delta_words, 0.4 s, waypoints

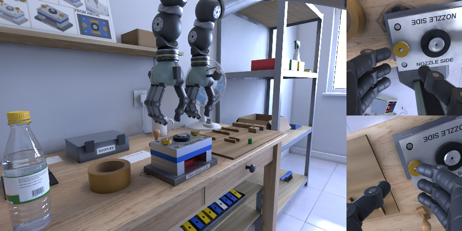R 88 91 648, 0 100 -1, -85 0 -52, 35, tips 0 -28 145, 23 25 147, 0 25 147, -23 25 147. L -14 87 540, 0 100 0, 85 0 53, 36, tips 0 28 145, 23 -26 147, 0 -26 147, -23 -26 147. Base. Camera 1017, 0 15 99, 100 2 0

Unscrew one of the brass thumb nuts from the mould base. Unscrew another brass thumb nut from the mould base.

R left 15 down 37 near 9 tipnear 1 tipleft 2 open 1t500500500i500500499m500500499r500500499 L left 7 down 41 away 1 tipnear 1 cw 1 tipleft 2 open 1t500500500i500500500m500500500r500500500 B500500500
